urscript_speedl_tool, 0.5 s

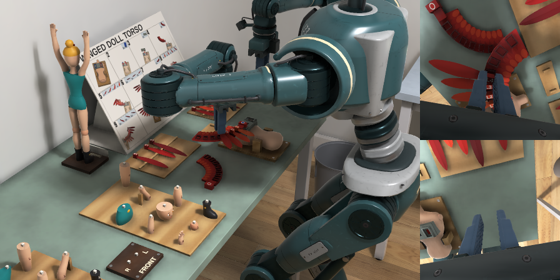R 160 770 1712, 0 100 0, 48 0 88, 22. L 32 808 1448, 1 100 0, -34 0 94, 11. Base. Camera 909, 0 50 86, 100 -1 0

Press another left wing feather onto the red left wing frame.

speedl(in_tool([0.000, 0.000, 0.000, 0.00, 0.00, 0.00]), a=5) # right
rq_move(205) # right
speedl(in_tool([-0.001, 0.001, 0.013, 0.00, 0.03, 0.00]), a=5) # left
rq_move(243) # left
set_base([0.000, 0.000, 0.000])
